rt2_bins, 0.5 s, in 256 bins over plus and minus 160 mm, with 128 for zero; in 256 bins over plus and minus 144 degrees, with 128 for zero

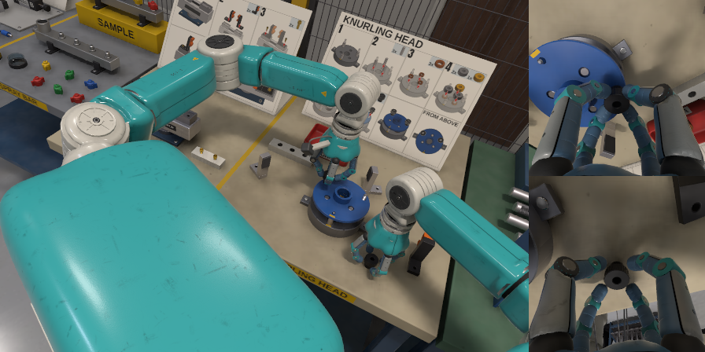R 429 -95 26, 0 0 -100, -67 -74 0, 35, tips 0 -24 123, 24 0 124, 0 24 123, -25 0 123. L 475 92 89, 1 0 -100, -55 83 -1, 21, tips 0 17 123, 17 0 123, 0 -17 123, -17 0 123. Base. Camera -79 -217 681, 52 47 -72, 76 -64 13

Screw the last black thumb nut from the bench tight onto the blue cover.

0 128 128 128 128 128 128 208 128 133 128 123 128 128 128 123 127 133 128 128 128 128 128 128 128 139 238 128 141 134 147 128 139 128 109 139 109 128 139 128 128 128
